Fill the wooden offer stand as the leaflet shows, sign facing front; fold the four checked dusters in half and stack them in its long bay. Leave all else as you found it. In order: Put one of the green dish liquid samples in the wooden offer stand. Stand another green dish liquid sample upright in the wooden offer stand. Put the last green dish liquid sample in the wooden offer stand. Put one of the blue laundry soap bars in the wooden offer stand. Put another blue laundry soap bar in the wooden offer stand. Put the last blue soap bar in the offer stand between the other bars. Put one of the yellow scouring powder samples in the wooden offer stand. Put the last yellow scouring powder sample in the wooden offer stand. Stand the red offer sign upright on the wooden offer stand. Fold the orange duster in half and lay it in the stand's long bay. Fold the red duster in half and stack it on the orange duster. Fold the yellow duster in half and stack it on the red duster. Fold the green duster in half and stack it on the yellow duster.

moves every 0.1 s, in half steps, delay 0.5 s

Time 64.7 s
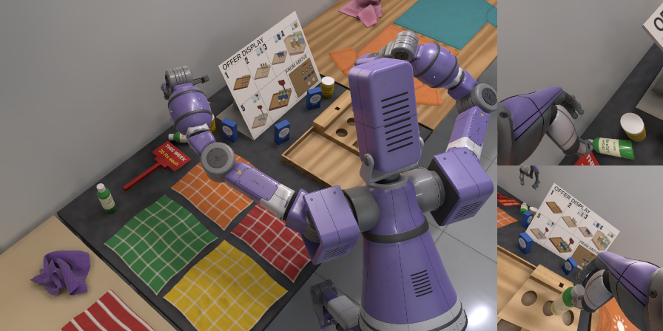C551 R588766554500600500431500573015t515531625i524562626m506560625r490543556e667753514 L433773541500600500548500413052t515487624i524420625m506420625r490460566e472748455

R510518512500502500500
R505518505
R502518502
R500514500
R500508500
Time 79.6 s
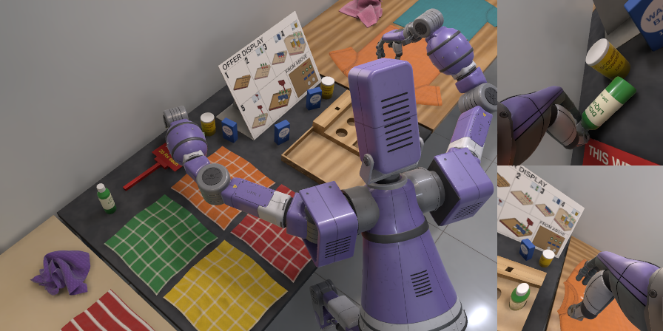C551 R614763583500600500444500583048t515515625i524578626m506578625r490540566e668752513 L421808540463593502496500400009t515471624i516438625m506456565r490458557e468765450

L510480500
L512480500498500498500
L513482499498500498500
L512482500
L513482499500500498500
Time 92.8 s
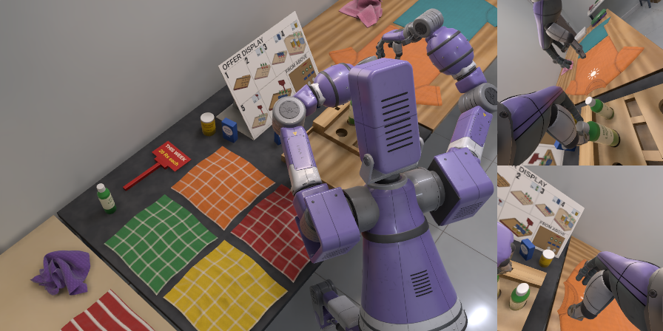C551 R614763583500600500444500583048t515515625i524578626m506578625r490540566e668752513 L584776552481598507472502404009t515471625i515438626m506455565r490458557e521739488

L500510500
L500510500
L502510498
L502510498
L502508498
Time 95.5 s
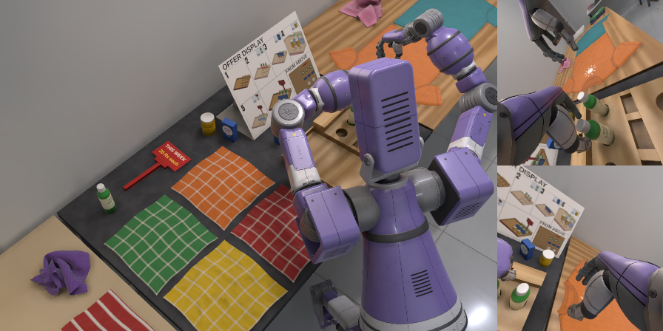C551 R614763583500600500444500583048t515515625i524578626m506578625r490540566e668752513 L585784552481598507472502404027t515482625i515425626m506455569r490459562e520742489

hold
L500496500
L500492500
L500486498
L500480498
L500474498
L499468496
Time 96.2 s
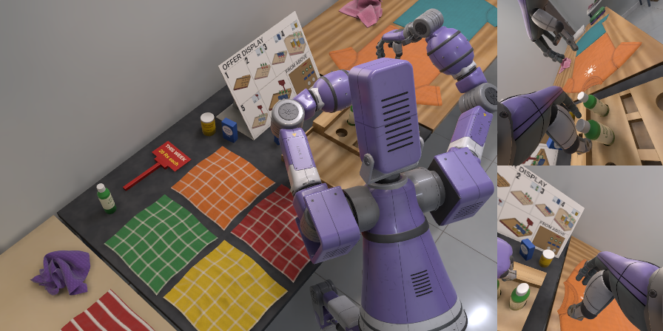C551 R614763583500600500444500583048t515515625i524578626m506578625r490540566e668752513 L585784552481598507472502404028t515483625i515424626m506457574r490460566e520742489

L497466495
L495464495
L490466490
L483468484
L473468480
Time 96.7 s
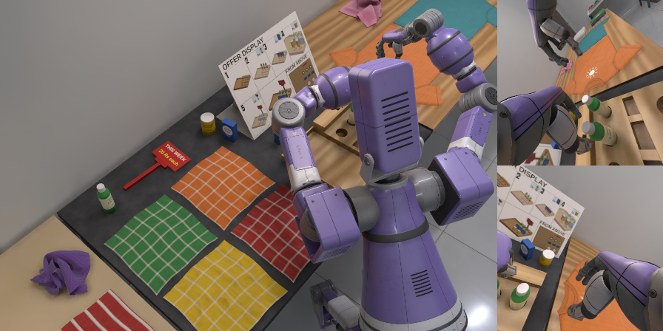C551 R614763583500600500444500583048t515515625i524578626m506578625r490540566e668752513 L585778552481598507472502404028t515483625i515424626m506457574r490460566e521740489

L464470474e465478481
L459472471
L455472468
L454474468
L452474466
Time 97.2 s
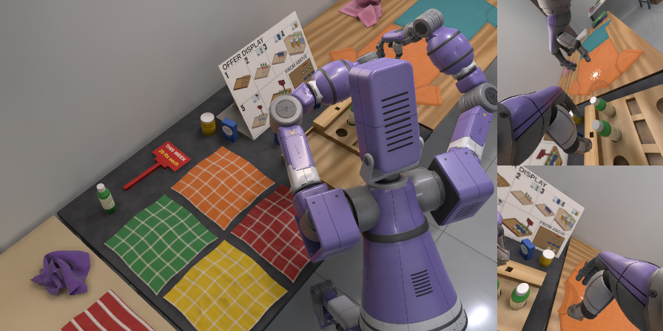C551 R614763583500600500444500583048t515515625i524578626m506578625r490540566e668752513 L583770549481598507472502404028t515483625i515424626m506457574r490460566e519736487

L450476465500498500500
L444480466500494500500
L438484465498490500500e450492463
L432488465498488500500e447494458
L424494464500484498500e444500454
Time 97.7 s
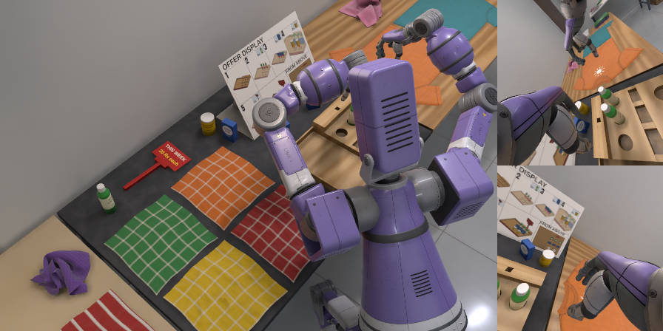C551 R614763583500600500444500583048t515515625i524578626m506578625r490540566e668752513 L570761540482598508472502404028t515483625i515424626m506457574r490460566e507732481

L422498463501482496500
L416498462499480496500
L418498463498480498500
L420500461500480498500
L420500463500480498500
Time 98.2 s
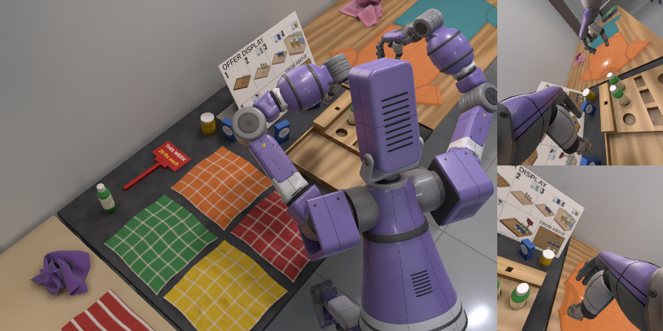C551 R614763583500600500444500583048t515515625i524578626m506578625r490540566e668752513 L553757531482598506480503402028t515483625i515424626m506457574r490460566e494731471

L416500462499478496500e458512438
L418498463499478496500e462508435
L416498460500478498500
L420500461500480498500
L420498463500480498500
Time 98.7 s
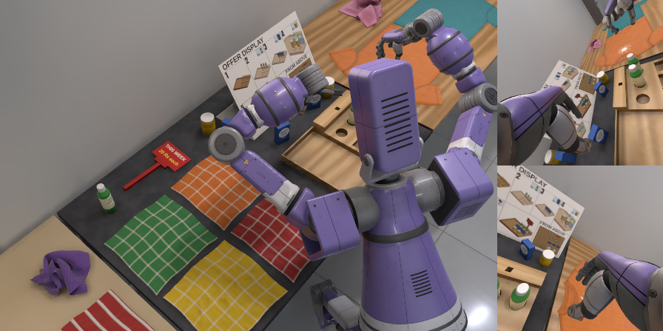C551 R614763583500600500444500583048t515515625i524578626m506578625r490540566e668752513 L531756520484599504499504400028t515483625i515424626m506457574r490460566e479734457

L418498463500480498500
L418500463501480496500
L416500462501480496500
L418500463500480498500
L418498463500480498500e491518443
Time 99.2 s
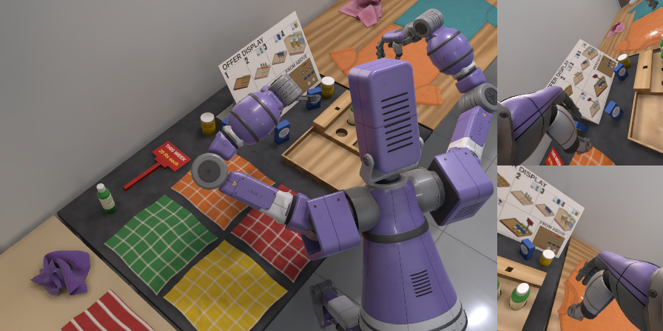C551 R614763583500600500444500583048t515515625i524578626m506578625r490540566e668752513 L510756510487599502517504402028t515483625i515424626m506457574r490460566e468739440

L416498462501478496500e493518443
L420500463501480496500e496518450
L416500462500480498500e498520453
L416498460500480498500e500516459
L418498461500480498500
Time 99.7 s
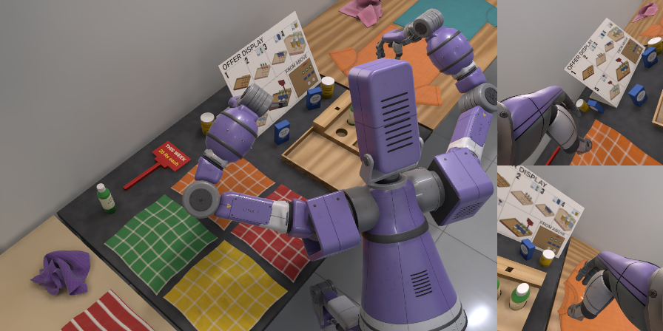C551 R614763583500600500444500583048t515515625i524578626m506578625r490540566e668752513 L488756500490599501535504407028t515483625i515424626m506457574r490460566e463746423

L416498460500478498500
L418500463501478496500
L418500463501480496500
L418500463500480498500
L418498463500480498500
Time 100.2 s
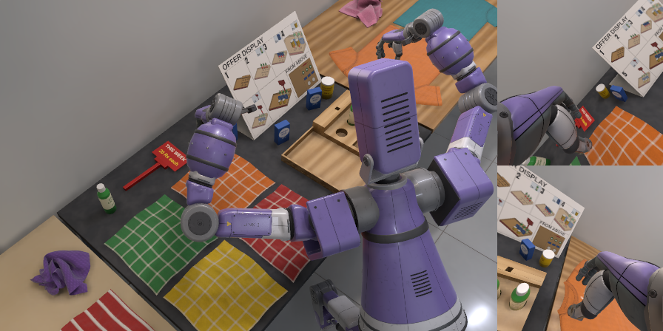C551 R614763583500600500444500583048t515515625i524578626m506578625r490540566e668752513 L463756488494600500554504416028t515483625i515424626m506457574r490460566e462751409

L418498463500480498500
L420500463500480498500
L427502469500482498500
L430502473500484500500
L435502480500488500500
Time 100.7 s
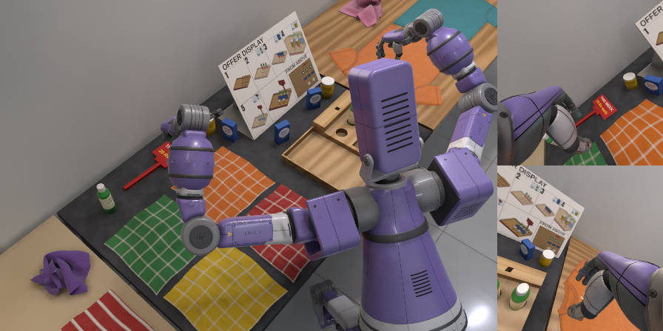C551 R614763583500600500444500583048t515515625i524578626m506578625r490540566e668752513 L440756478497600500570502428028t515483625i515424626m506457574r490460566e462754402

L440504486500490500500
L443504490500490502500
L446506493500492502500
L446506493500492502500
L446504493500492500500
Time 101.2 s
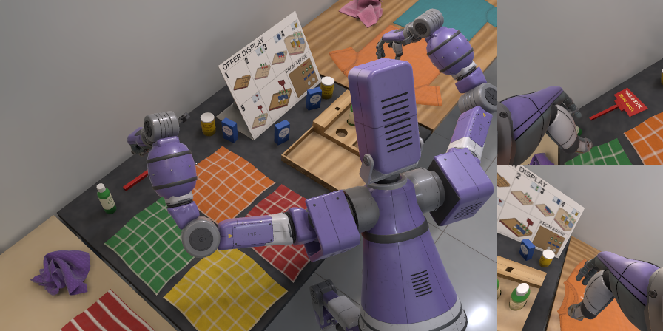C551 R614763583500600500444500583048t515515625i524578626m506578625r490540566e668752513 L420756469500600500581500441028t515483625i515424626m506457574r490460566e462755401

L446504493500492500500
L446504493500494502500
L446506493500494502500
L448506493502492502500
L452506494502492502500
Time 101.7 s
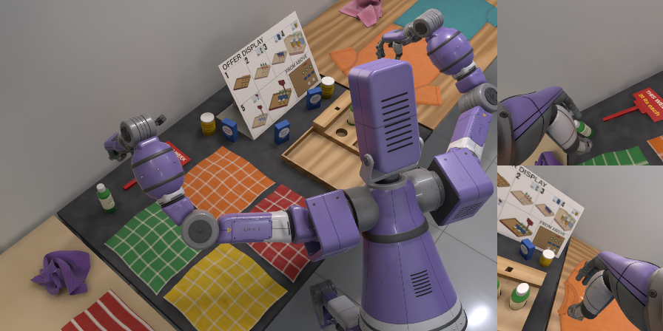C551 R614763583500600500444500583048t515515625i524578626m506578625r490540566e668752513 L406757466500600500585500447028t515483625i515424626m506457574r490460566e462753405

L456508495500494502500
L464512499
L469514500500498502500
L473514501
L479516502
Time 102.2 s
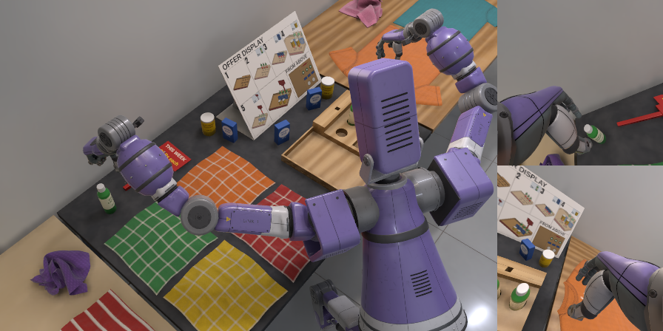C551 R614763583500600500444500583048t515515625i524578626m506578625r490540566e668752513 L390759464500600500589500454028t515483625i515424626m506457574r490460566e461750414

L483514503
L487512503
L491508502
L496504501
hold
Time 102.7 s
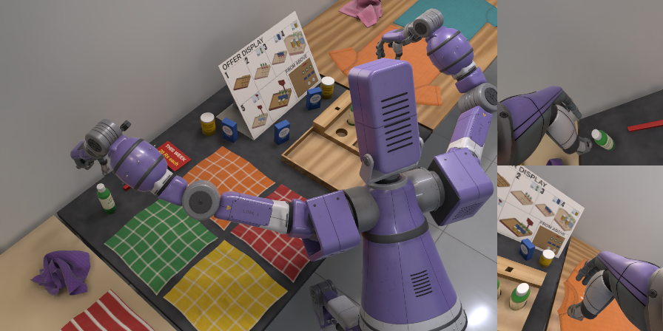C551 R614763583500600500444500583048t515515625i524578626m506578625r490540566e668752513 L381762464500600500590500456028t515483625i515424626m506457574r490460566e462746423

L498500500
hold
hold
hold
Lt500503500i501496500m500500504
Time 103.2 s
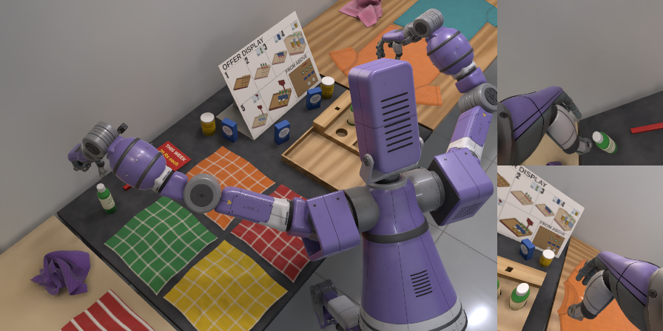C551 R614763583500600500444500583048t515515625i524578626m506578625r490540566e668752513 L379765464500600500590500456028t515483625i515424626m506457574r490460566e463744427

Lt500512501i503486501m499495522
Lt500522500i505477500m498471544
Lt500525498i506477498m499448544
Li506486498m499445527
Li504492498m502462507
Li502497499m502483500
hold
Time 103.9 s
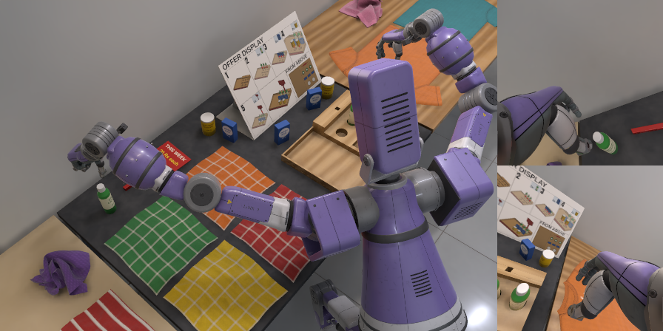C551 R614763583500600500444500583048t515515625i524578626m506578625r490540566e668752513 L378765464500600500590500456034t515487625i516419626m506457581r490460566e463744427

hold
hold
hold
hold
hold
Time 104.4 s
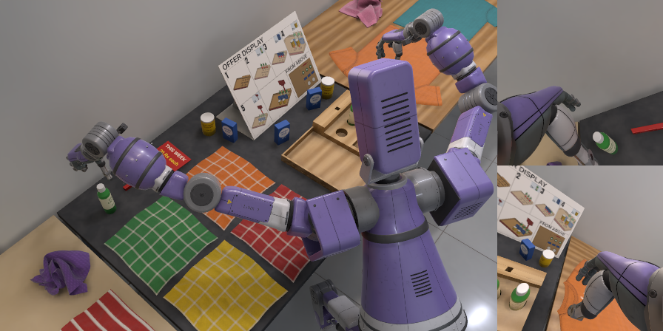C551 R614763583500600500444500583048t515515625i524578626m506578625r490540566e668752513 L378765464500600500590500456096t515511623i523395624m505397625r490460566e463744427

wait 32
L500502500t500496501i500503501m500502500
L500506500t500488501i500511501m500507500
L500510500t500484501i500516501m500513500
L500514500t500486500i500513500m500513500
L500518502t500487500i500512500m500512500
L500520502t500486500i500513500m500512500
L500522500t500492500i500512500m500512500
L500522500t500495500i500505500m500511500
L500522500t500497500i500503500m500505500e495508485
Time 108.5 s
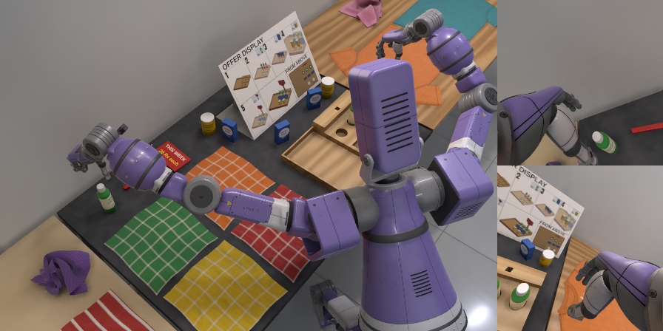C551 R614763583500600500444500583048t515515625i524578626m506578625r490540566e668752513 L378766464500600500590500456089t515504624i523402625m506398625r490460566e463745426

L500520502t500501500i500501500m500499500
L498520500t501496500i500504500m500501500r500500499
L500522500t500499500i500501500m500502500r500500501
L500518500t500497500i500501500r500500499
L500516500t500501500i500498500r500500501
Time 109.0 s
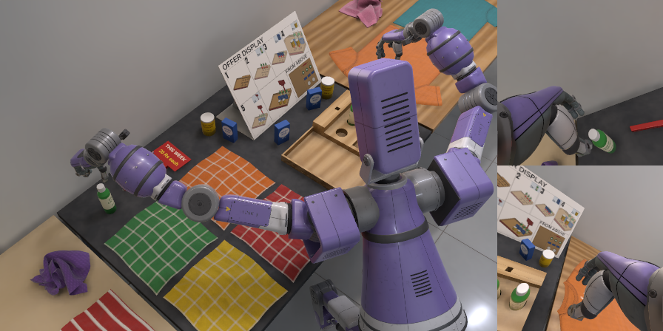C551 R614763583500600500444500583048t515515625i524578626m506578625r490540566e668752513 L378771464500600500590500456050t515485624i523422625m506419625r490460566e462750422

L500516500i500499500
L500516500t500501500
L500516500
L500516500
L500514500
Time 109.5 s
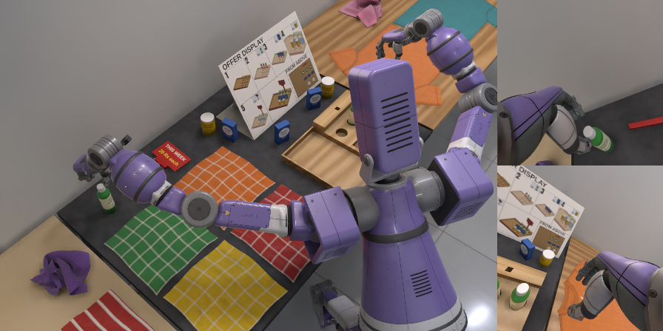C551 R614763583500600500444500583048t515515625i524578626m506578625r490540566e668752513 L378777464500600500590500456043t515482624i523425625m506423625r490460566e461753419

L500514500
L500512500
L500510500
L500508500
L500506500
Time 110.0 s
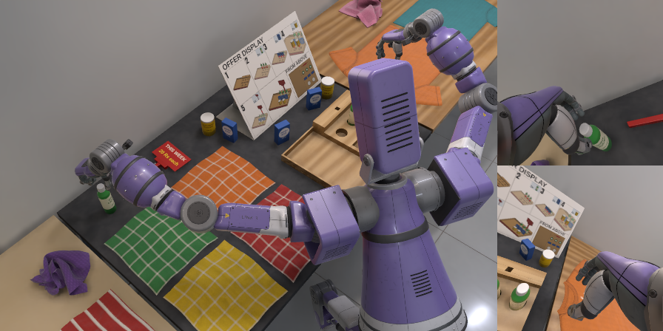C551 R614763583500600500444500583048t515515625i524578626m506578625r490540566e668752513 L378781464499600500590500456044t515483624i523424625m506424625r490460566e461755417

hold
hold
hold
Lt500495500i500505500m500505500
hold
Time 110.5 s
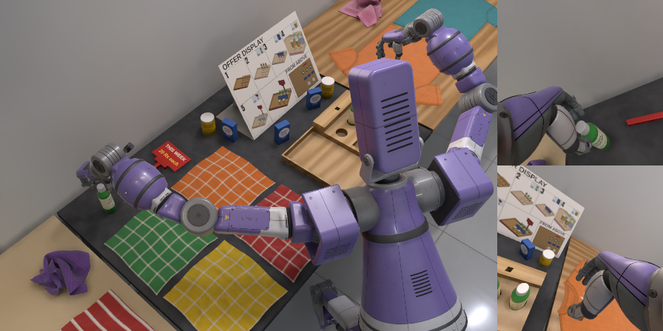C551 R614763583500600500444500583048t515515625i524578626m506578625r490540566e668752513 L378785465500600500590500456044t515483624i523424625m506424625r490460566e461756416

Lm500505500
Lt500496500i500505500m500505500
Lt500496500m500505500
Li500504500m500505500
Lt500496500i500505500m500505500
Lt500496500m500505500
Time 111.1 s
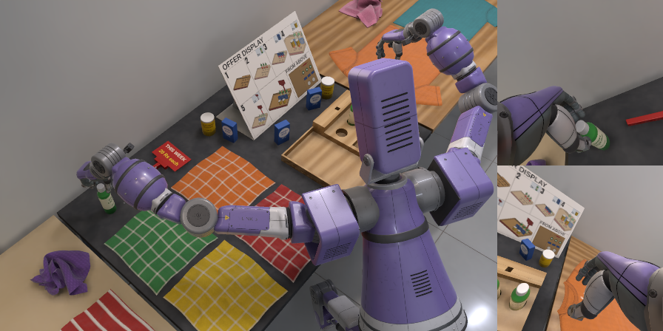C551 R614763583500600500444500583048t515515625i524578626m506578625r490540566e668752513 L378785464500600500590500456036t515479624i523428625m506428625r490460566e461756415

Lt500496500i500505500m500505500
Lt500496500i500505500m500505500
Lt500496500i500505500m500505500
Lt500501500i500505500m500499500
Lt500497499i500501499m500502499
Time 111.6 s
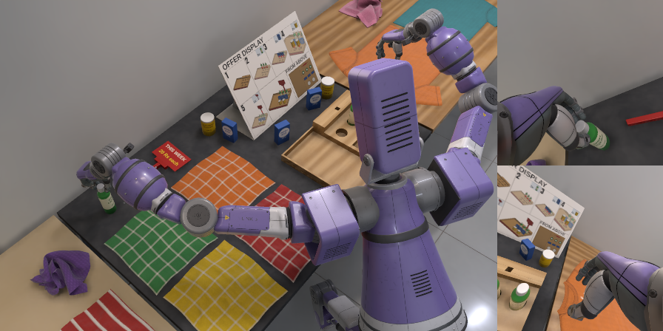C551 R614763583500600500444500583048t515515625i524578626m506578625r490540566e668752513 L378785464500600500590500456026t515475624i524434625m506434625r490460566e461756415

Lt501490498i499503499m500504498r500500498
Lt501487497m500506498r500500497
Lt501489497i499504499
Li499505498r500500497
Li499506498r500500497
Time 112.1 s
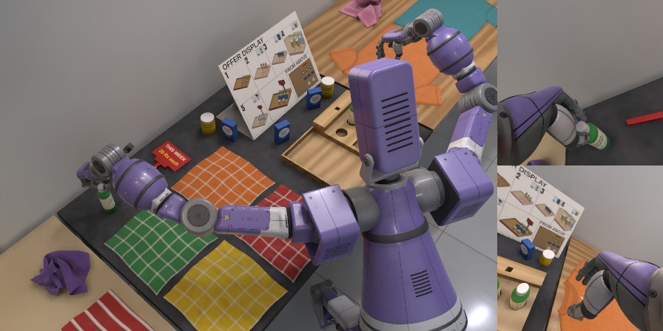C551 R614763583500600500444500583048t515515625i524578626m506578625r490540566e668752513 L378785465500600500590500456018t515473625i524440626m506439626r490460566e461756415

hold
Li500505499r500500497
hold
L500498500r500499497
L500496500
L500492498
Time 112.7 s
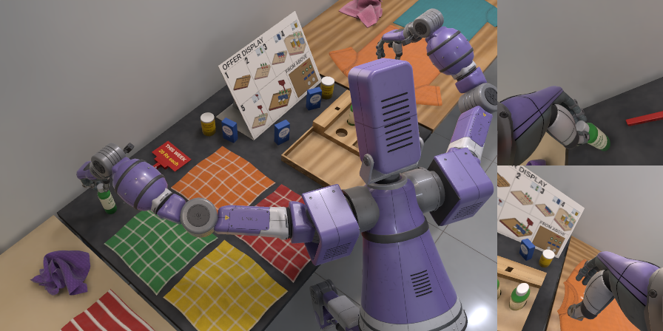C551 R614763583500600500444500583048t515515625i524578626m506578625r490540566e668752513 L378785464500600500590500456016t515471624i523440625m507439625r490460562e461756415

L502486498r500499498
L504480499
L506474499
L507470497t501489497i498505498m499506497r500499499
L507468497t501487497m499507497
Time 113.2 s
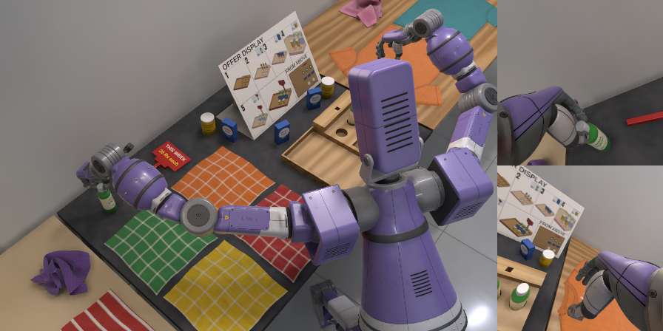C551 R614763583500600500444500583048t515515625i524578626m506578625r490540566e668752513 L378785464500600500590500456016t515471624i524440626m507439626r490459558e461756416

L509470498t501486497i498506498m499508497
L513470499t501485496i499507498
L522472501500502500500
L530476502500506500500
L540480502498508498500
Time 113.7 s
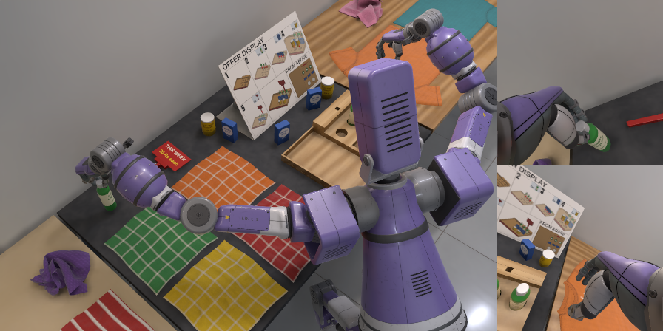C551 R614763583500600500444500583048t515515625i524578626m506578625r490540566e668752513 L379778464499600500590501456016t515470624i524440625m506440625r490458556e461755416

L552482507498510498500
L558482508500510500500
L562484507500510500500
L564484507500512498500
L564484507500512498500
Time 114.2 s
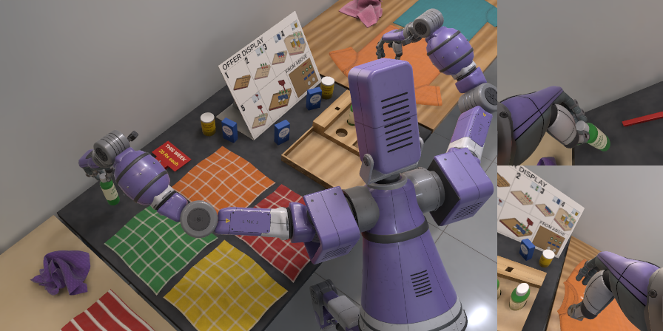C551 R614763583500600500444500583048t515515625i524578626m506578625r490540566e668752513 L384771464499600500589501454015t515470624i524441626m506440626r490457556e461754413

L563484509500512498500
L563484509500512498500
L565486509500514498500
L567488512500514498500
L568490516500512500500
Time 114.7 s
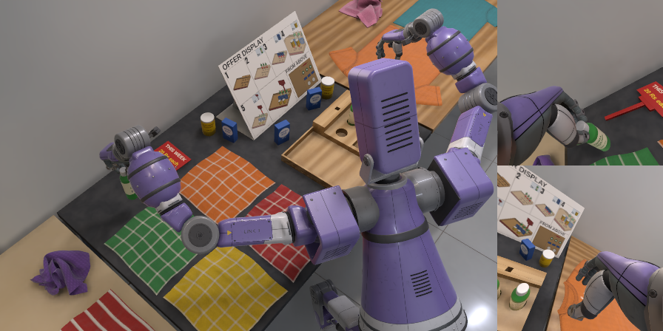C551 R614763583500600500444500583048t515515625i524578626m506578625r490540566e668752513 L400767466499600500584500446015t515470624i524441626m506440626r490457556e462756403

L569492520500512500500
L574494526500514498500
L574496529500514498500
L577498532500516498500
L577500532500516498500
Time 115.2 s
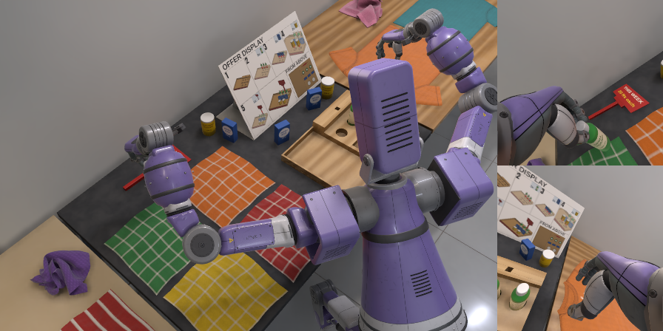C551 R614763583500600500444500583048t515515625i524578626m506578625r490540566e668752513 L420763469500600500576500435015t515470624i524441626m506440626r490457556e463757397

L577500532498514498500
L577500532498514500500
L577500532500516500500
Re502500500 L577498532500516498500e497488524
L577498532500514498500e498486530
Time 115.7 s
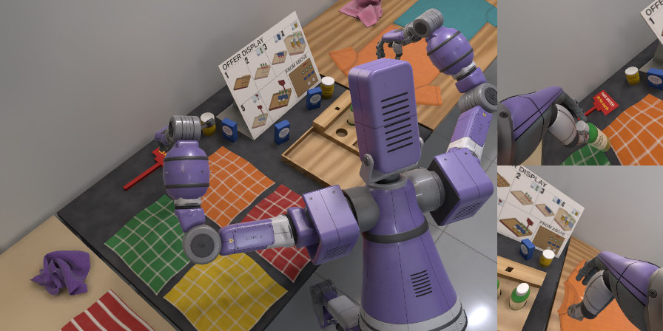C551 R614763583500600500444500583048t515515625i524578626m506578625r490540566e668752513 L440762476500600500567500426015t515470624i524441626m506440626r490457556e463757397

L579500535500514500500e499486535
Re505498497 L579500535500514500500
L577498532500516498500t500486496
L576500530500516498500
L577500532500514500500
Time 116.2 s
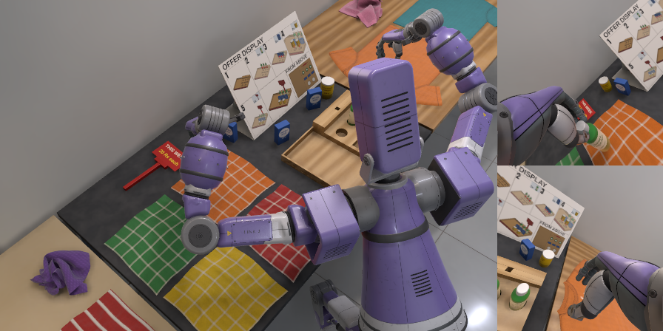C551 R614763583500600500444500583048t515515625i524578626m506578625r490540566e668752513 L461762485500600500556500417015t515470624i524441626m506440626r490457556e462756403

L579498535500514500500
L579498533500516500500
L577500532500516498500e509482555
L577500532500514498500e513480558
L577498532500514500500e516482562
